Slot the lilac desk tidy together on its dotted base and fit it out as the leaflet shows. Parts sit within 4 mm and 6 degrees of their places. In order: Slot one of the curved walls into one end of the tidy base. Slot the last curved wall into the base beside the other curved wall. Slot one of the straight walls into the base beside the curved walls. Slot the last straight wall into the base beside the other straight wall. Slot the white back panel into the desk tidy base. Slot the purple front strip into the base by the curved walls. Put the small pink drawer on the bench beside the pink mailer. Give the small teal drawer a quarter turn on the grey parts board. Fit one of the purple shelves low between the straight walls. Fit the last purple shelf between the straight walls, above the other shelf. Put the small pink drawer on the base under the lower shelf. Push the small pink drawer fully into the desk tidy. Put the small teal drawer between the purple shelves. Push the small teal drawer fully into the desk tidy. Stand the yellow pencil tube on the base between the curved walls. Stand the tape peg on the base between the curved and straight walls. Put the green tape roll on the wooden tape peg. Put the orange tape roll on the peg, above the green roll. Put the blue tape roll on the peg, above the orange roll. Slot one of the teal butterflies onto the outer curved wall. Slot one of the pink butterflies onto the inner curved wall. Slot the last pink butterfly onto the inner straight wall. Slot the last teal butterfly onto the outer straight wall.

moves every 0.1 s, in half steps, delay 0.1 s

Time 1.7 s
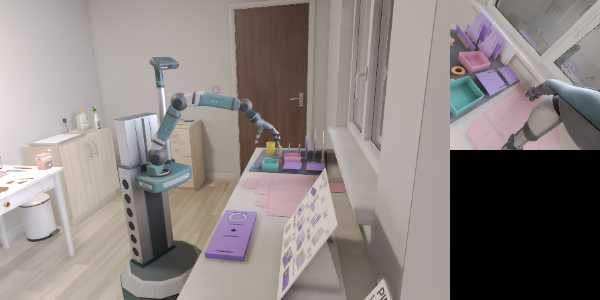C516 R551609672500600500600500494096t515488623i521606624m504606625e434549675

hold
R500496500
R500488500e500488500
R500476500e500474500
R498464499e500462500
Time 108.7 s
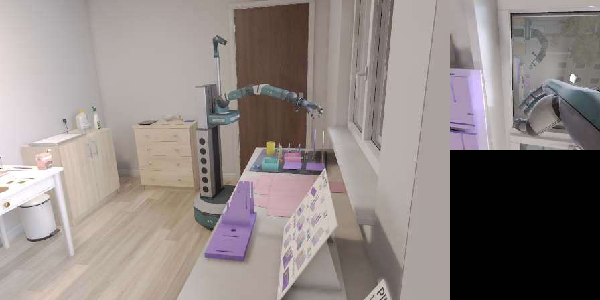C516 R647596771512563423597477497019t515530624i521564625m504564626e547557870

R500550510500498503500
R501566516501498506500
R500568517501498506500
R498556513501498506500
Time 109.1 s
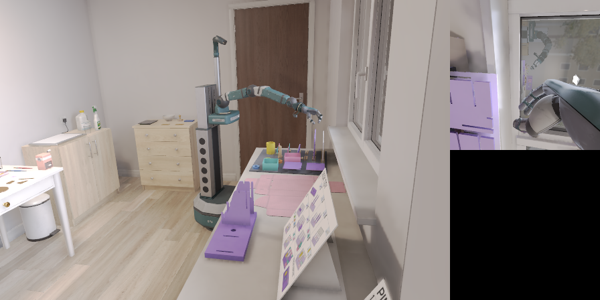C516 R647608774512564424598480498019t515530624i521564625m504564626e548558870

R498536506
R499516502
hold
hold
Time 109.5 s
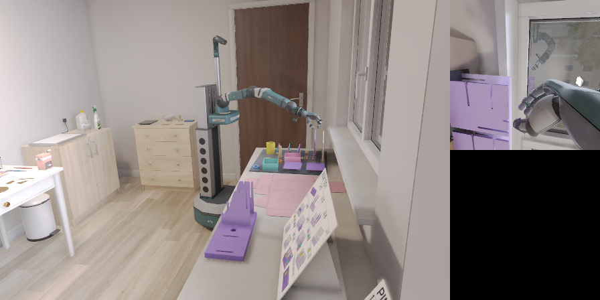C516 R646614775511564424598482499019t515530624i521564625m504564626e549560870

R502498501
hold
R500512500
R500534500
R500550500
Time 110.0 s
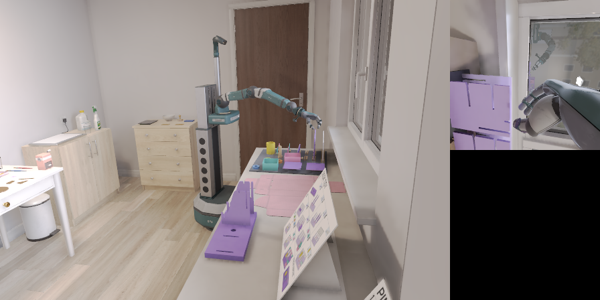C516 R646616775511564424598481499019t515530624i521564625m504564626e549561870

R500552500
R500538500
hold
R499504502
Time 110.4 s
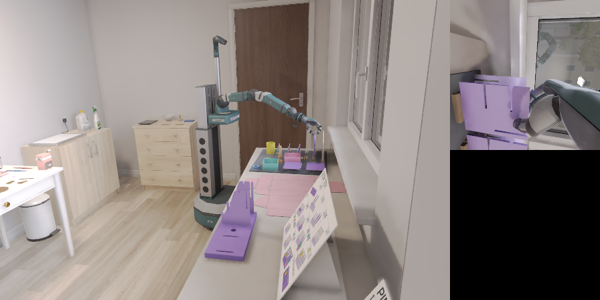C516 R647626775511564424598482499019t515530624i521564625m504564626e550567869

hold
Rt500506500i500495500m500495500
hold
Rt500506500i500495500m500494500
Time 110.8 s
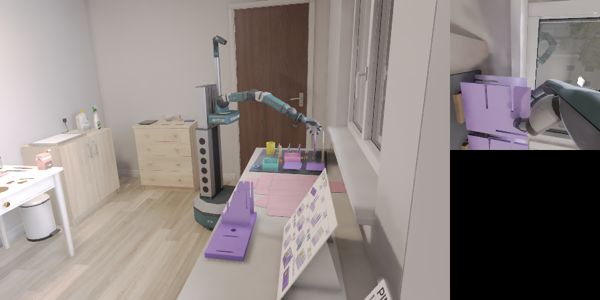C516 R646626775511564424598481499014t515532625i521561626m504561626e550567869

Rt500505500i500495500m500494500
Rt500505500i500495500m500494500
Rt500505500i500494500m500494500
Rt500500499i500494500m500499500
